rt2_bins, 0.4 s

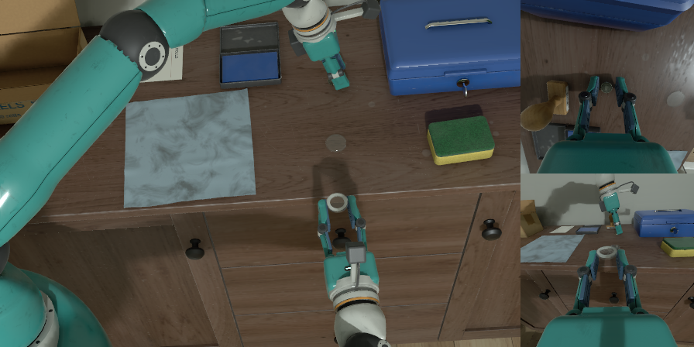R 540 316 65, -8 100 0, 100 8 0, 30. L 565 615 23, 29 3 -96, 9 -100 0, 28. Camera 494 -264 1080, -6 54 -84, 100 -3 -9

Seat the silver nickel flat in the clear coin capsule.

0 128 128 128 128 128 128 199 127 128 122 128 128 128 181
